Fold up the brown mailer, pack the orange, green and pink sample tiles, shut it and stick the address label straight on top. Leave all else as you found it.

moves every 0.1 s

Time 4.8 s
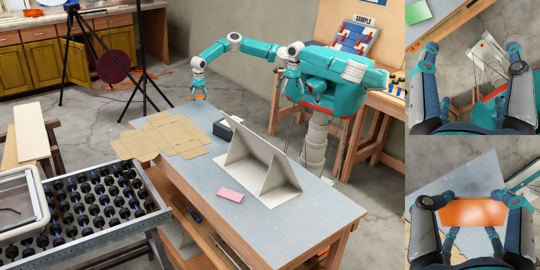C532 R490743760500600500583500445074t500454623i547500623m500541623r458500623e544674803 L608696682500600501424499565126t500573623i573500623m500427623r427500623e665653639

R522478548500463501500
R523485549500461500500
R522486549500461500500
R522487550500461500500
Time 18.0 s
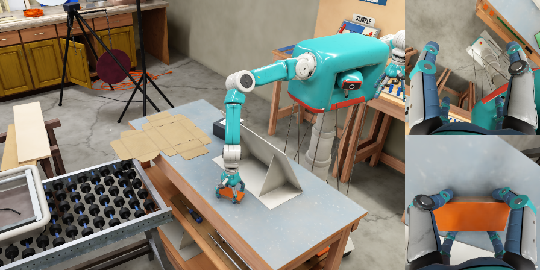C532 R524758552500600500473500596080t500451623i549500622m500544623r454500623e534649598 L687656592499600500410499456126t500573623i573500623m500427623r427500623e748616628

Rt500520498i471500496m500473494r528500494
Rt500526495i462500491m500465489r536500489
hold
hold
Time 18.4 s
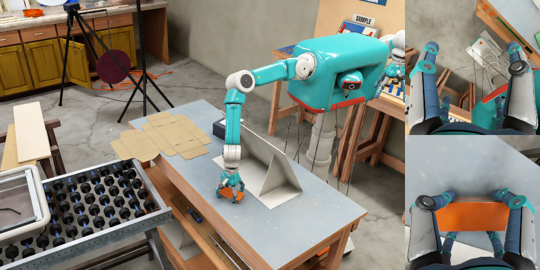C532 R524758552499600500473500596073t500454623i547500623m500541622r458500623e534649598 L687656592499600500410499456126t500573623i573500623m500427623r427500623e748616628

Ri465500491r533500490
hold
hold
R501486500
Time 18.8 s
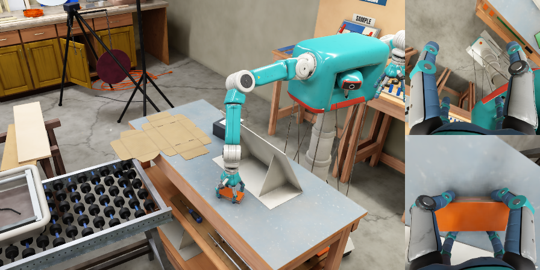C532 R524758552499600500473500596073t500454623i547500623m500541622r458500623e534649598 L687656592499600500410499456126t500573623i573500623m500427623r427500623e748616628

R501471499
R501453497
R503440496
R505435494500501500500
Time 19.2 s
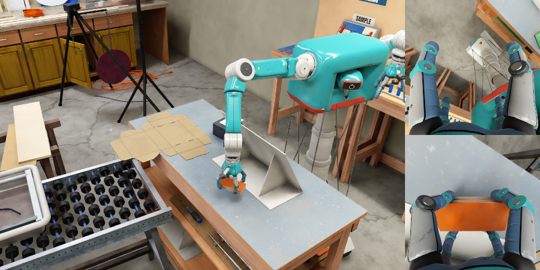C532 R525741551500600500473500596073t500455623i546500623m500541622r458500623e533636602 L687656592499600500410499456126t500573623i573500623m500427623r427500623e748616628

R508436492500503500500
R510438490500503500500
R511438489500503500500
R511438489500504500500
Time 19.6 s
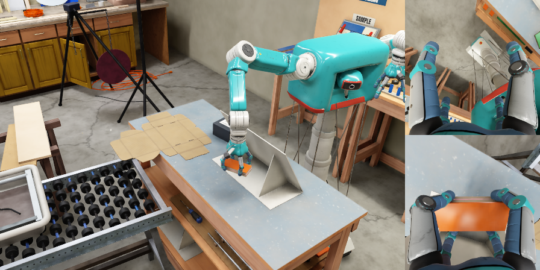C532 R529714547500600500478500597073t500455623i546500623m500541622r458500623e534622608 L687656592499600500410500456126t500573623i573500623m500427623r427500623e748616628

R512438489500504500500
R518440490500505500500e500491509
R526445493500508500500e500494507
R538458499501511500500
